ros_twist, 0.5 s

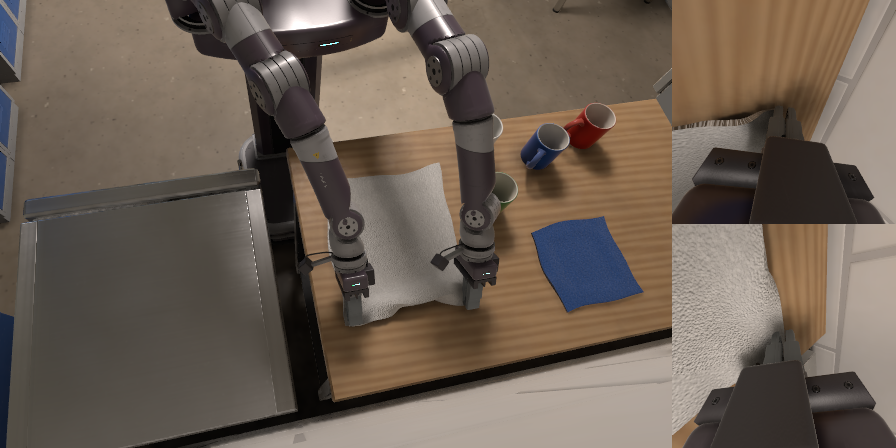R 716 24 50, 70 0 -71, 71 1 70, 7. L 730 282 49, 62 0 -78, 78 -1 62, 5. Camera 875 -118 987, -37 14 -92, 20 98 7

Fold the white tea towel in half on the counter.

right_twist: {linear: {x: 0.007, y: -0.007, z: 0.001}, angular: {x: 0.00, y: 0.00, z: 0.00}}
right_gripper: {position: 0.009}
left_twist: {linear: {x: 0.005, y: 0.011, z: 0.000}, angular: {x: 0.00, y: 0.00, z: 0.00}}
left_gripper: {position: 0.008}
